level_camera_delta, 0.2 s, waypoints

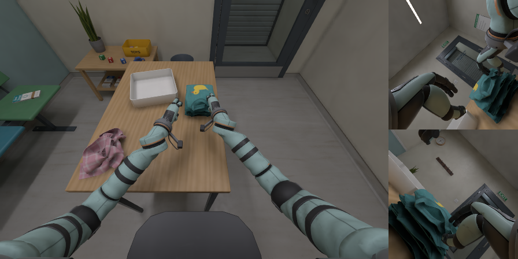R 74 491 514, -6 74 67, -14 -67 73, 27, tips 13 21 104, 18 61 106, 3 61 105. L -67 442 429, 14 64 75, -26 76 -60, 30, tips 13 -18 104, 18 -61 105, 4 -61 105. Base. Head 0 48. Camera 1389, 0 80 59, 100 0 0

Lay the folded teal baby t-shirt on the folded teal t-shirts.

R500501500500500500505t500495501i500498500m500498500 L500500500500501500501t500501500i500500500m500500500 B501499500
